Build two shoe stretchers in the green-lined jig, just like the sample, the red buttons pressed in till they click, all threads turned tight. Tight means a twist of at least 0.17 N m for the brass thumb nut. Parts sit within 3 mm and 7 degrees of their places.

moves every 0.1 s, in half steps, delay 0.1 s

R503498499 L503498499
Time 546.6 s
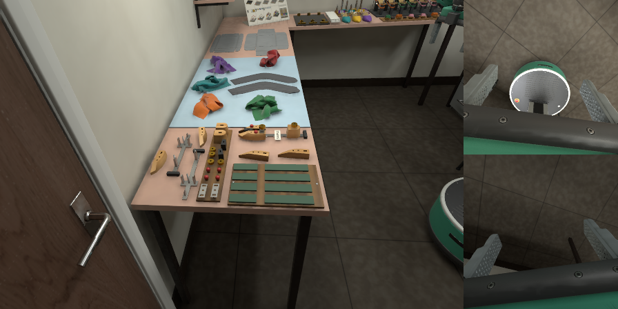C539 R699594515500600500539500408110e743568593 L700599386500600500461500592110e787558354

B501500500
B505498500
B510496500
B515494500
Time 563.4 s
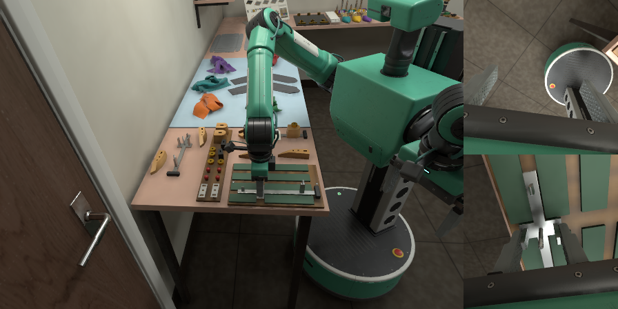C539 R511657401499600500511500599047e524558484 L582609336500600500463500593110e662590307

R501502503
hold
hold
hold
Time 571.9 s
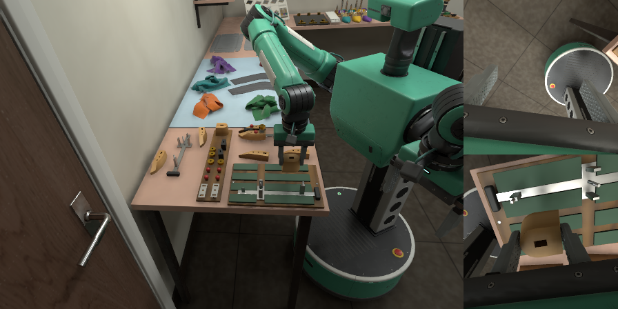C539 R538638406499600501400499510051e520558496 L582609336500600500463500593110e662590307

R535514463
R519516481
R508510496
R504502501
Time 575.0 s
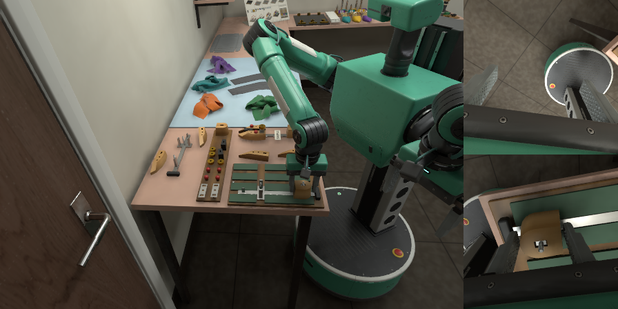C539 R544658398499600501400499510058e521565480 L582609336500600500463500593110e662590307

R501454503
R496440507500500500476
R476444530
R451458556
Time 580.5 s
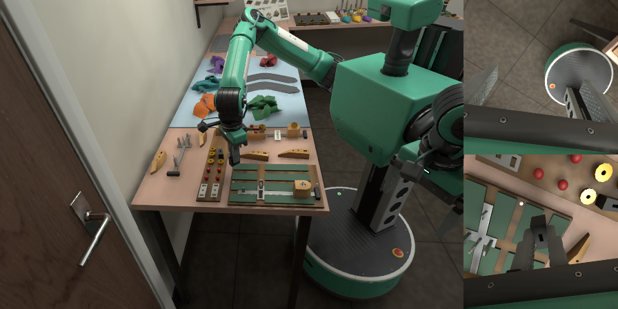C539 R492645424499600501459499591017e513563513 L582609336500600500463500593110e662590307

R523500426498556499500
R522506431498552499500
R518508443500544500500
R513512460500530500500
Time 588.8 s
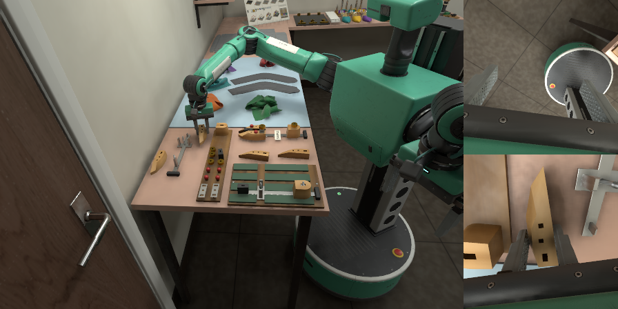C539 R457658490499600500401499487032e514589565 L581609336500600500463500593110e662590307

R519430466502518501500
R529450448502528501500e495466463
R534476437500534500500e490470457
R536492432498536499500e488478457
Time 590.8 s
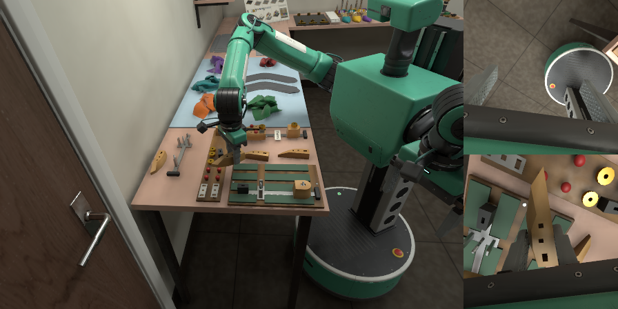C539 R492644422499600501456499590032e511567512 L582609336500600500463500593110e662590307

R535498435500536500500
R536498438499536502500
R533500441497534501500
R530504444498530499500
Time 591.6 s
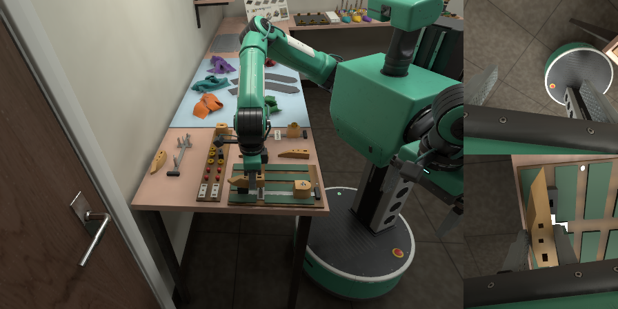C539 R505647397498600501501499600032e518564486 L582609336500600500463500593110e662590307

hold
hold
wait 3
R501498504
hold
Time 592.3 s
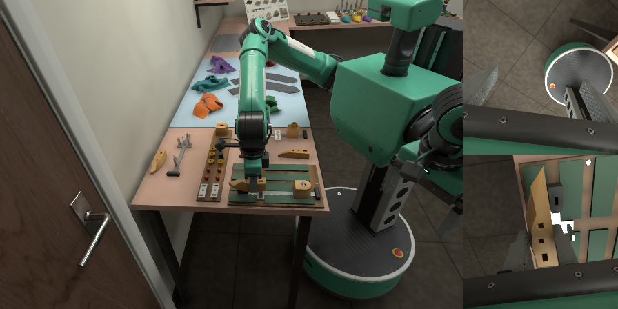C539 R506648396499600500504500600032e518565485 L582609336500600500463500593110e662590307

R501498504
hold
hold
R501504503
R501510503
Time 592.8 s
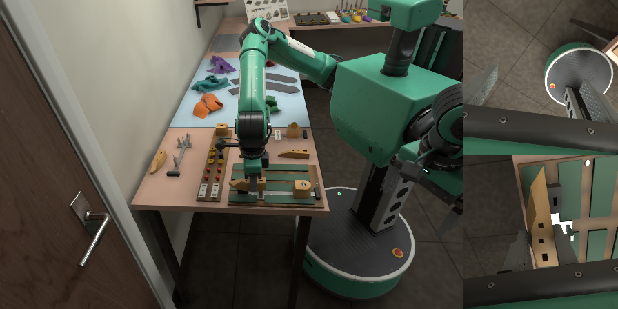C539 R506648396499600500504500600032e518565485 L582609336500600500463500593110e662590307

R502510501
R502508501
R501510503
R501512503
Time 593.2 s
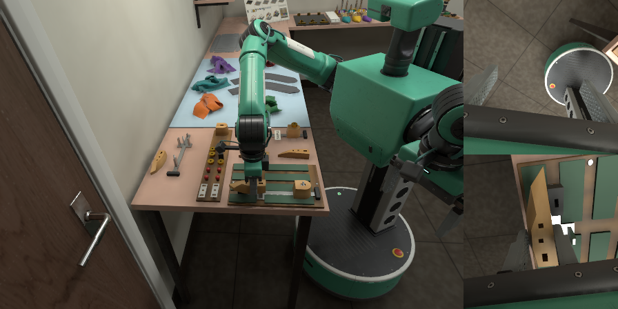C539 R506651396499600500504500600032e518566484 L582609336500600500463500593110e662590307

R501518503
R501524503
R503526503
R503524503
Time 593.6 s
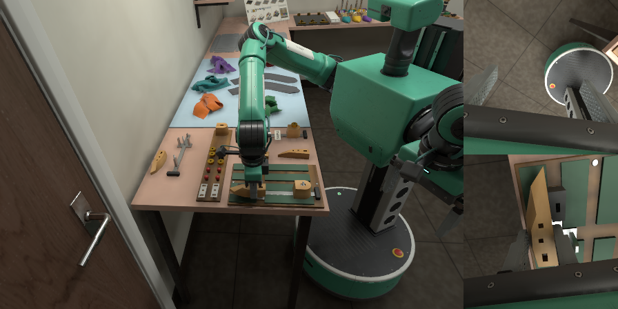C539 R506656396499600500504500600032e517568484 L582609336500600500463500593110e662590307

R501520503
R501512503
R501504503
hold
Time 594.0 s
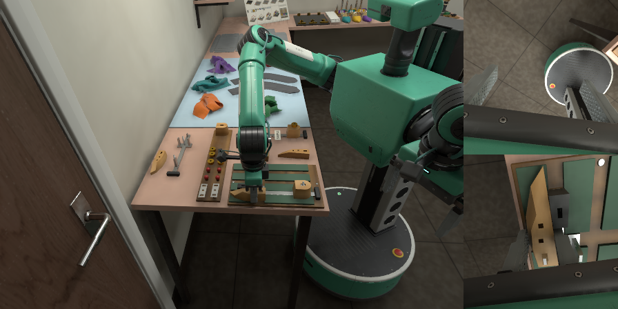C539 R506660396499600500504500600032e516570483 L582609336500600500463500593110e662590307

hold
R501502503500502500510
R501502503500502500504
hold
hold
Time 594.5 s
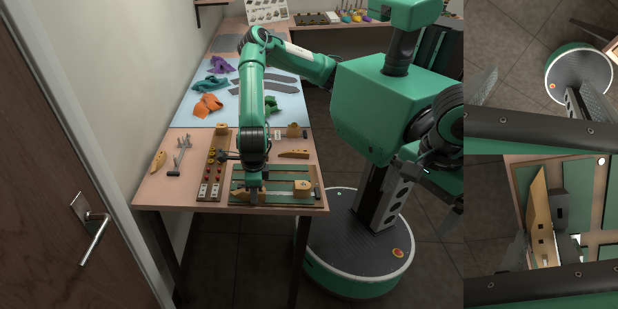C539 R506660396499600501505500600036e516570482 L582609336500600500463500593110e662590307

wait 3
R501488503
R501476503
R501456503
R502442507
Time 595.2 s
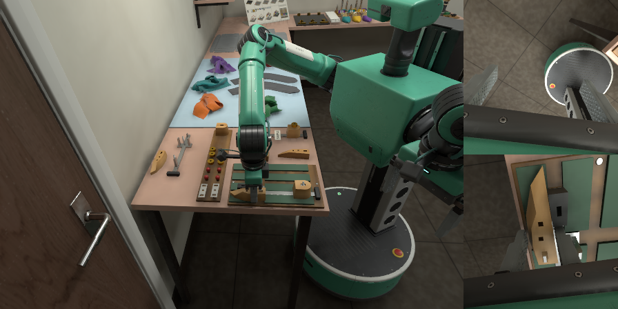C539 R506658396499600500505500600036e516569483 L582609336500600500463500593110e662590307

R506442533500504500500e510462535
R511452566500508500513e509454559
R512468588500512500500
R515486599500512500500
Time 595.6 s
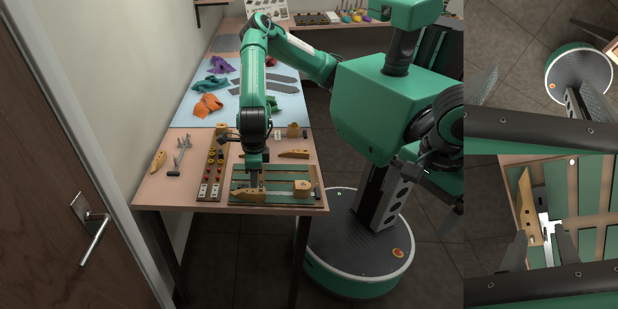C539 R507647403498600500508500600046e519561491 L582609336500600500463499593110e662590307

R516496602500514500500
R516500602500514500500
R514500601500514500500
R515500599501514498500
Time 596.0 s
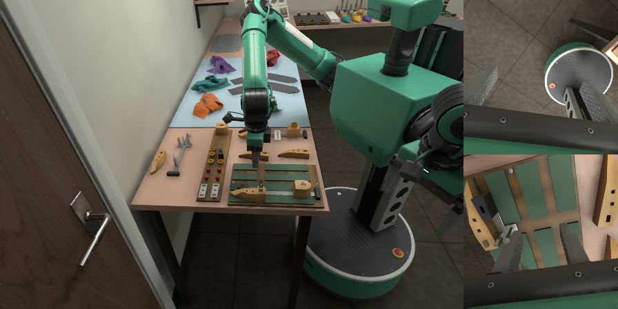C539 R510645424498600500518501598049e520554511 L582609336500600500463500593110e662590307

R516506591501512498500
R514516582502510501500e496516574
R509530566502508501500e486528557
R507540546501506498500e480534538
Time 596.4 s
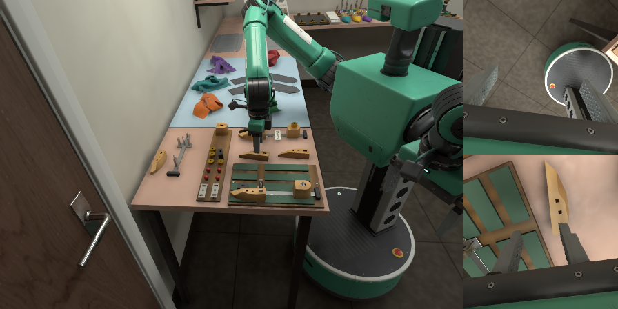C539 R513647444498600500527501596049e521553529 L582609336500600500463499593110e662590307

R504538526501504498500e478534518
R503528511e479528506
R503514505e487516500
R501502503e494506498
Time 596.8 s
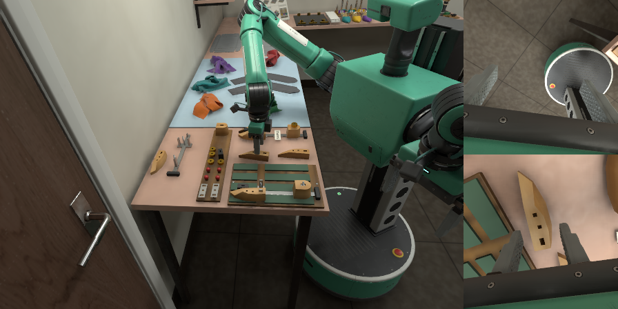C539 R514655450499600500530500595049e517560535 L582609336500600500463500593110e662590307

Re499504497
hold
R501500503
R502508501
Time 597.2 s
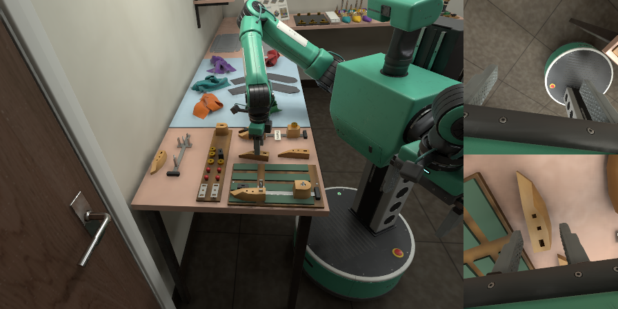C539 R514655450499600501530500595049e517561535 L582609336500600500463500593110e662590307

R502520501
R502530501
R499532502e481526494
R499526502e479532502
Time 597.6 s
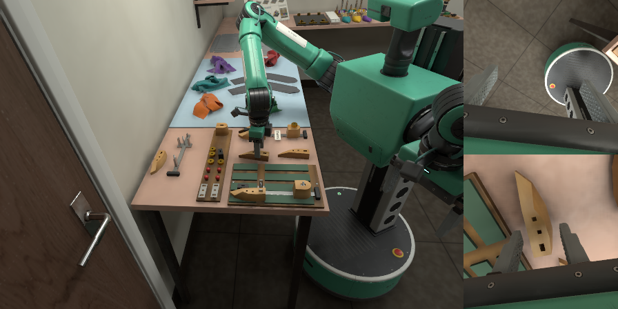C539 R514660450499600501530500595049e515562533 L582609336500600500463500593110e662590307

R501518503e482528503
R501508503e491516501
Re497506501
hold
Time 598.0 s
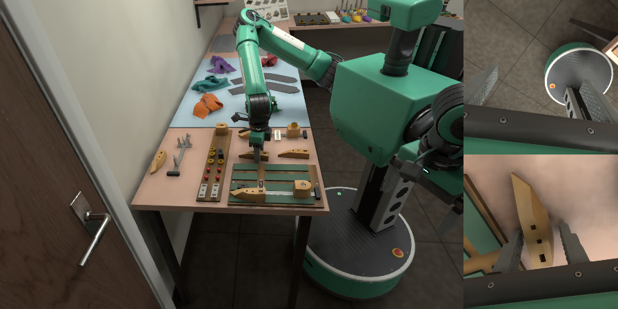C539 R514664450499600501530500595049e512567534 L581609336500600500463500593110e662590307

R501498503499500502460
R501498503499500502460
R501498503500500500460
R499498502500500500490
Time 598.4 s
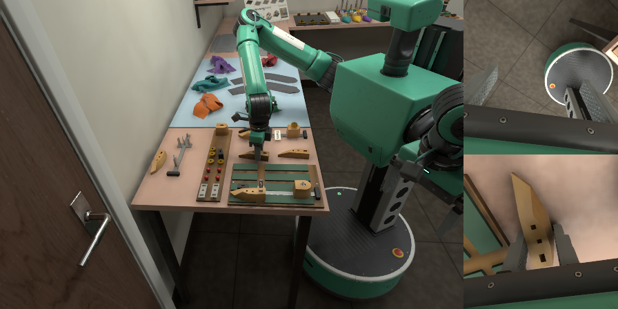C539 R514664450498600500530500595032e512567534 L582609336500600500463500593110e662590307

R499500502500500500490
R501500503500500500490
hold
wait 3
R501488503
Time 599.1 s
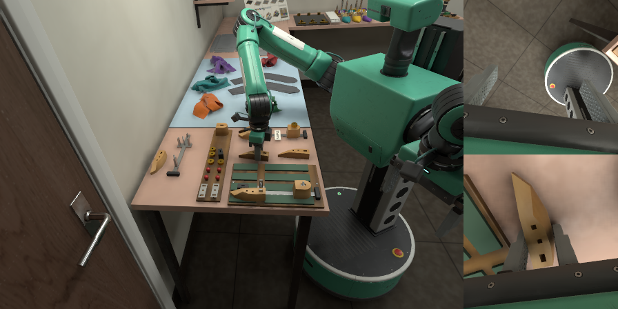C539 R514664450499600501530500595032e512567534 L582609336500600500463500593110e662590307

R502474501
R500454500
R498436493
R495426469500496500500
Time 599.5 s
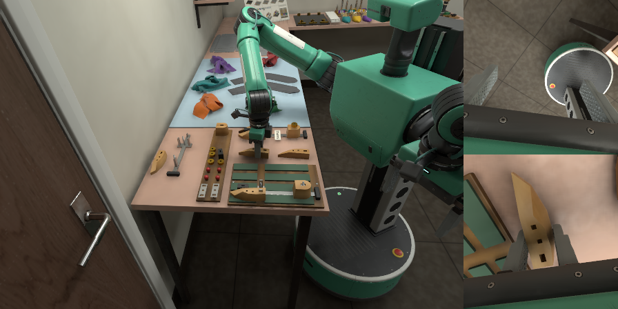C539 R514659450499600501530500595032e514565535 L582609336500600500463500593110e662590307

R491430443500494500500
R486454418500492500500
R484480403500490500500
R484494398500490500500
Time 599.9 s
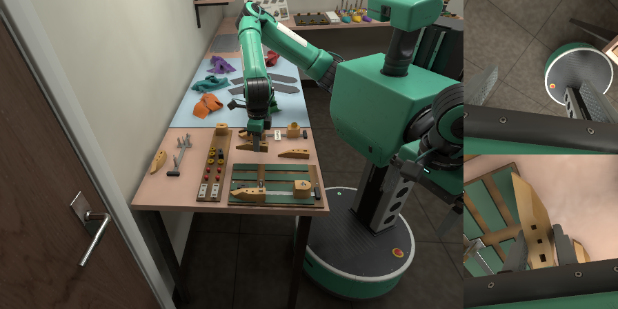C539 R512645438499600501526500596032e515562527 L582609336500600500463500593110e662590307

R483498400497490501500
R484504409497490501500e496516411
R487510421497492501500
R491514447497494501500
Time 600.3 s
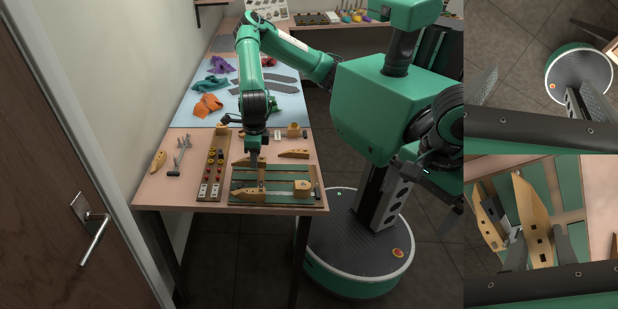C539 R508645416499600501519499598032e513565506 L582609336500600500463500593110e662590307

R494516471
R497510491
R500504500500500500500
hold
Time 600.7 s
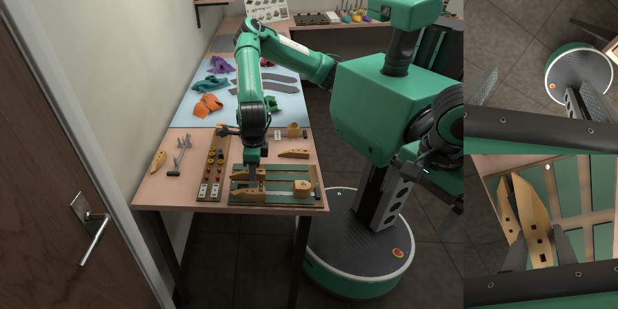C539 R507648408499600500516500599032e513568498 L582609336500600500463500593110e662590307

R501498503
hold
R502504501
R504510501
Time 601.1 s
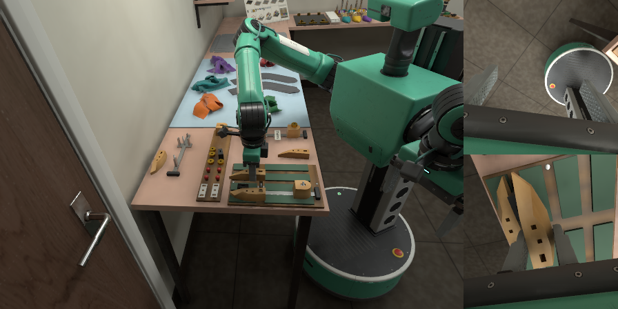C539 R507648408499600500516500599032e513568498 L582609336500600500463500593110e662590307

R504512501499500502500
R501510503
R501508503
R501510503
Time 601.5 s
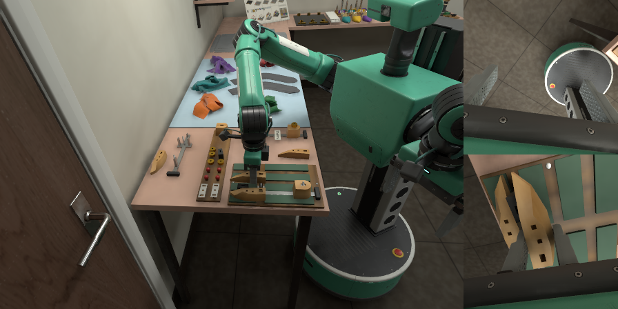C539 R507651407498600500516500599032e512568497 L582609336500600500463500593110e662590307

R501520503
R501526503
R501526503
R502524501
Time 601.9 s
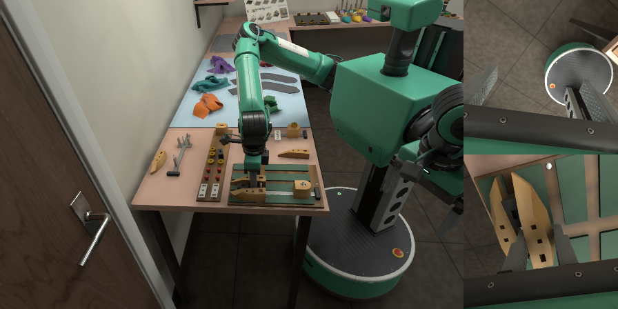C539 R507656407498600500516500599032e511570497 L582609336500600500463500593110e662590307

R502520501
R501514503
hold
hold
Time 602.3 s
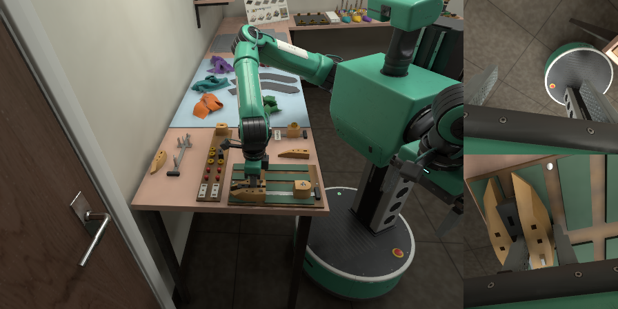C539 R507660407498600500516500599032e511572496 L582609336500600500463500593110e662590307

R502500501500500500510
R502500501500500500503
R501498503
R502488501
R501474503
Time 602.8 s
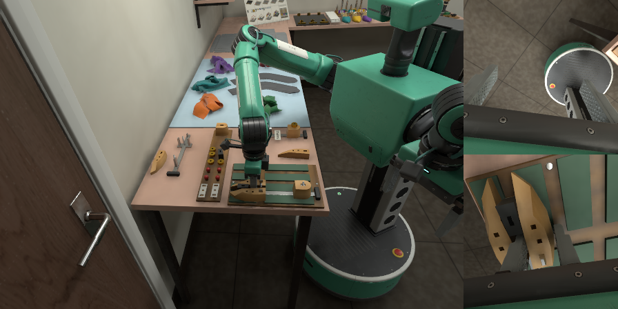C539 R507660407498600501516500599035e510573495 L582609336500600500463500593110e662590307

R501464503
R499466502
R496476492498496499500
R495488482499494497500
